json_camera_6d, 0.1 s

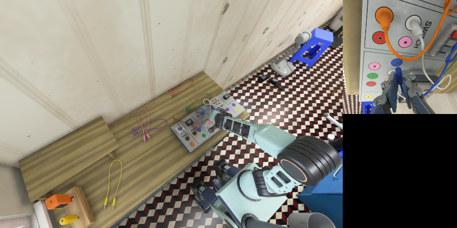R 292 9 982, 20 -9 98, -92 -37 16, 11. Base. Camera 952, 4 -47 -88
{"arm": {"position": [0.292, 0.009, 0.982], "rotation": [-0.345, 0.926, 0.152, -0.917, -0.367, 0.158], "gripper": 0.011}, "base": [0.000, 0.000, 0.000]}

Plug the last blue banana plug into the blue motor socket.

{"arm": {"position": [0.292, 0.011, 0.985], "rotation": [-0.345, 0.926, 0.152, -0.917, -0.368, 0.158], "gripper": 0.000}, "base": [0.000, 0.000, 0.000]}
